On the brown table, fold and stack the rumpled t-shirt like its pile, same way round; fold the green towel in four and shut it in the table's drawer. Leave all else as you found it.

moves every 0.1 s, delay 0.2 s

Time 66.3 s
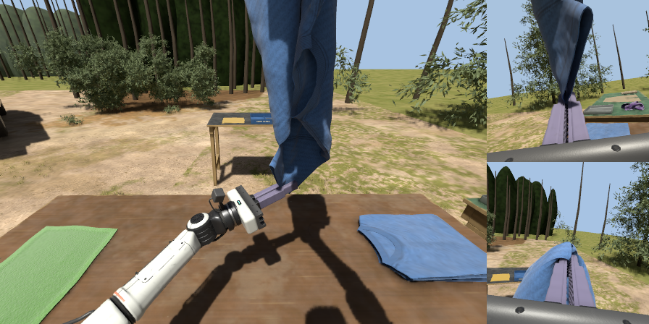C526 R527426365539491592592501461005e536486263 L536575369589474537539500408003e437597279 E500526

R507504500500498500500 L491495498500500501500
R514509499499496500500 L480488496499499502500
R524515498497495500500 L471482494498499503500
R527520498496493500500 L464476492498500504500e453485501
R528522498496492501500 L460474492499500504500e450478501
R529524498495492501500 L461473492499500504500
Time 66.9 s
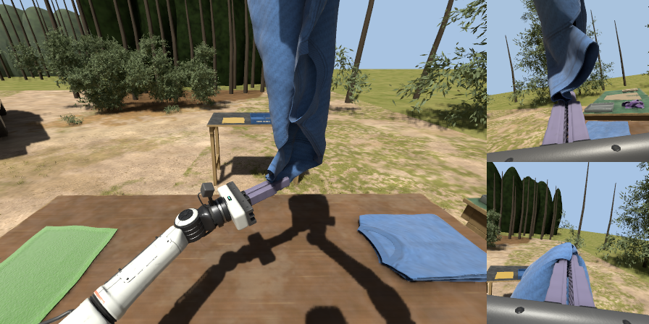C526 R534431365532493594595499467005e563481264 L526569367589478539540500408003e421593278 E500526

R528524499495492500500 L462472492498500504500
R527524499496492500500 L462471492498500504500
R526525498496491500500e546515493 L463469492498500504500
R525526498496491501500e543517491 L465468492498500505500
R525527497495491501500 L467466492498499505500
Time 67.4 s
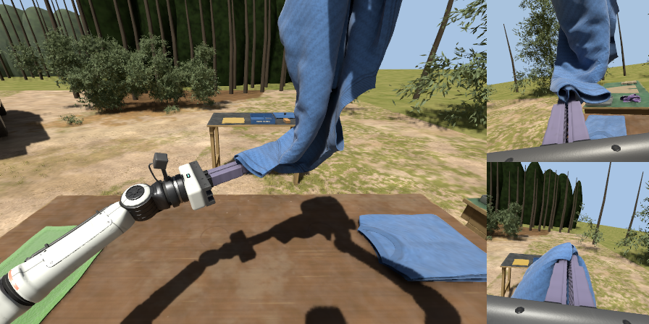C526 R550444364517500599599498483005e593488262 L504554362590487541541500409003e397578276 E500526

R523528498495490500500 L469465492498499505500e472460491
R521529498495490500500 L472463492498500505500e477461491
R520530497495490500500 L474461492497500506500e483464492
R516532497495489500500 L478459492497499506500e488465494
R513534497495489501500 L483456493498499506500e493465497
